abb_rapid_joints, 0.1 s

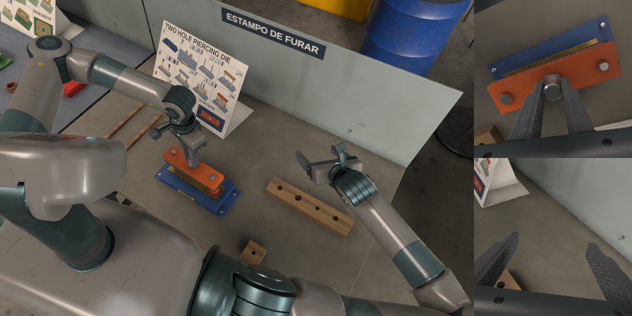R joints 28 65 -40 128 -138 45 29, 606 -268 208, 71 42 -57, 51 -86 0, 100. L joints 88 30 -101 121 -98 80 -115, 481 95 163, 0 0 -100, 45 89 0, 25. Torso joints 849. Base. Camera -22 -252 1051, 52 20 -83, 34 -94 -1
T_ROB_R: MoveAbsJ [27.5,64.8,-40.4,127.9,-137.8,44.6,29.5], vmax, fine, tool0;
T_ROB_R: g_MoveTo 99.8;
T_ROB_L: MoveAbsJ [88.0,30.4,-101.4,121.5,-98.4,80.2,-115.0], vmax, fine, tool0;
T_ROB_L: g_MoveTo 24.5;
Set_torso [849.1];
Set_base [0.0,0.0,0.0];

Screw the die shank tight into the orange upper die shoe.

T_ROB_R: MoveAbsJ [26.8,64.6,-40.5,127.5,-138.5,44.0,29.4], vmax, fine, tool0;
T_ROB_L: MoveAbsJ [88.4,30.2,-103.0,121.4,-99.0,78.9,-140.8], vmax, fine, tool0;
T_ROB_L: g_MoveTo 10.9;
Set_torso [855.7];
Set_base [0.1,0.0,0.0];
